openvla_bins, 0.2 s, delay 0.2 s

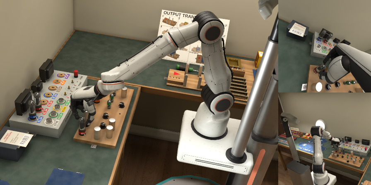R -248 116 1600, -10 80 59, -82 -40 42, 24, tips 21 35 176, 22 99 178, 9 62 105, -14 57 94, -30 56 85. Base. Camera 1152, 9 -81 -58

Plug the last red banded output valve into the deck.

128 128 128 128 128 128 30 128 129 128 128 126 128 128 128 128 128 128 128 128 128 128 128 128 128
